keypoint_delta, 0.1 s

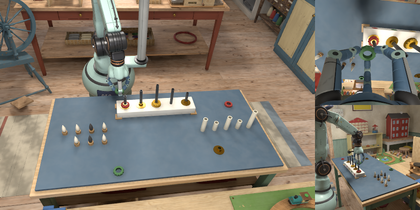R -133 755 883, 0 100 -1, 96 -1 -29, 37, tips 0 -27 146, 23 13 146, -22 12 146. Base. Camera 913, 4 69 72, 100 -6 0

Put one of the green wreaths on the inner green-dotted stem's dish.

R550477506516500498487500504t500509497i487493495m512493494 B500500500
